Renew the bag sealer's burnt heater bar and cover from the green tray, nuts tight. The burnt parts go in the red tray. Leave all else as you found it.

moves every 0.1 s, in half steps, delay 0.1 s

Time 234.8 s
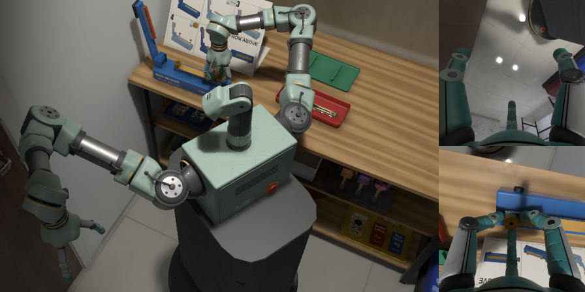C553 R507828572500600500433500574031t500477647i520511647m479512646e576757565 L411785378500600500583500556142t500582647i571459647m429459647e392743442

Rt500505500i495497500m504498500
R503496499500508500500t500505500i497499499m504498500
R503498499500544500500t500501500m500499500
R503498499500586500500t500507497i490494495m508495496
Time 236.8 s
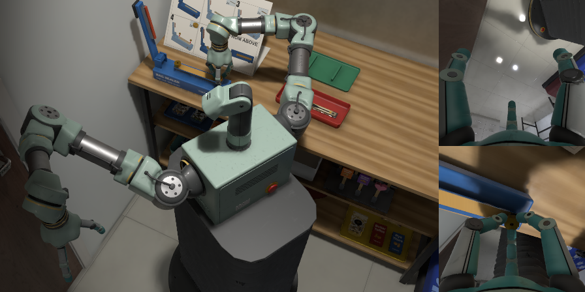C553 R507828572500600500574500433020t500482646i516508646m483509646e577769567 L411785378500600500583500556142t500582647i571459647m429459647e392743442

R500498496500630500500
R500496496500630500500t500515492i478493488
R500496496500630500500
R500496496500630500500
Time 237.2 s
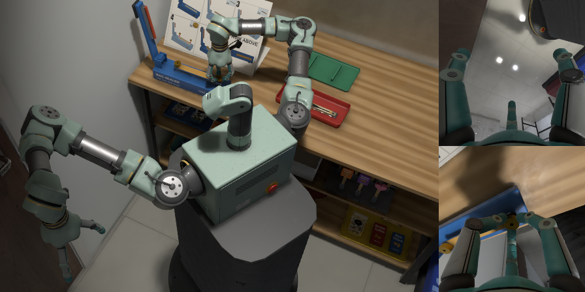C553 R507828572500600500504500400020t500482646i516508646m483509646e577772567 L411785378500600500583500556142t500582647i571459647m429459647e392743442

R499496497499630502500
R499498497499628502500
R499498497500630500500
R499496497500630500500
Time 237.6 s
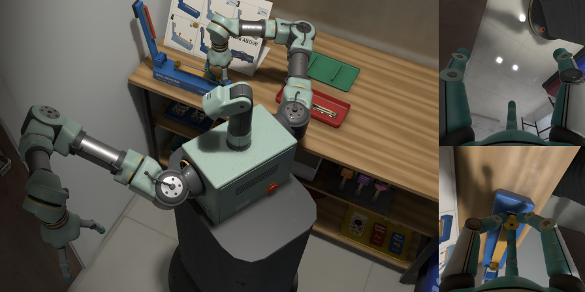C553 R507828572500600500431500428020t500483646i515509646m483509646e577777568 L411785378500600500583500556142t500582647i571459647m429459647e392743442

R499496497500630500500
R500496500500622500500m521490488
R500496500500584500500
R500496500500542500500
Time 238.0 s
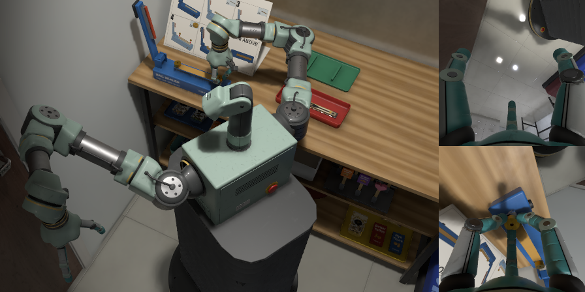C553 R507828571500600500400500499020t500483646i515509646m483509646e576782568 L411785378500600500583500556142t500582647i571459647m429459647e392743442

hold
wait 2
Rt500507497i488496495m511494495
R500496500502496501500t500501500i499500500m501500500
Rt500499500i501501500m499501500
